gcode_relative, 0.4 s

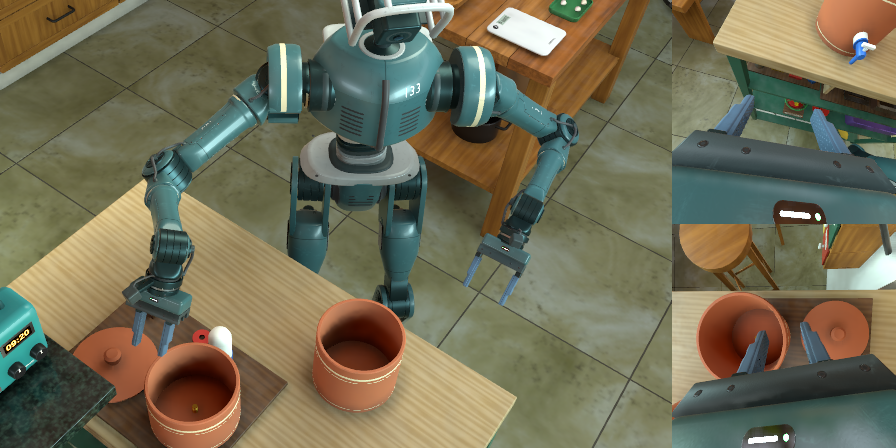R 598 -484 207, 44 -23 -87, -45 -89 1, 45. L 399 242 83, 59 -45 -67, -60 -80 1, 80. Base. Camera 1485 -303 1571, -65 11 -75, 8 99 8

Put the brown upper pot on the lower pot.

T1 G91 G1 X8.2 Y0.1 Z-45.0
